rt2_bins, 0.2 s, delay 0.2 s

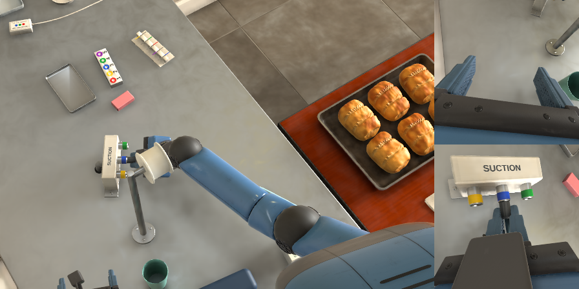R 744 124 866, 52 39 -76, 85 -36 39, 14. L 471 329 927, 76 -9 -65, -18 -98 -8, 94. Base. Camera -101 271 2426, 45 -19 -87, -38 -92 0

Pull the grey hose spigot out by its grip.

0 122 119 126 129 133 129 255 128 128 128 128 128 128 0 128 128 128
